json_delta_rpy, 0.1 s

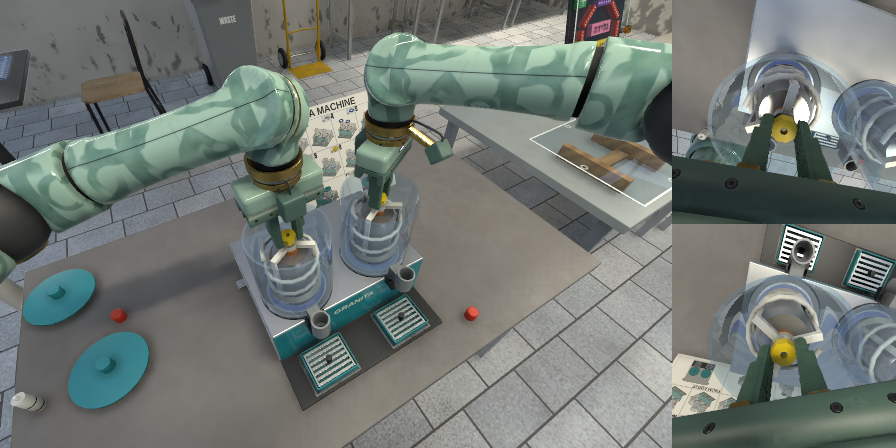R 550 -75 278, -1 -1 -100, -86 51 0, 24. L 463 75 277, 0 0 -100, 55 -83 0, 24. Base. Head 0 49. Camera 153 0 656, 66 0 -75, 0 -100 0

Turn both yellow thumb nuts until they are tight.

{"right": {"rotation": {"roll": 0.0, "pitch": 0.0, "yaw": -11.1}, "grip": 0.19}, "left": {"position": {"x": 0.1, "y": 0.8, "z": -0.1}, "rotation": {"roll": -0.1, "pitch": 0.0, "yaw": -11.0}, "grip": 0.19}}
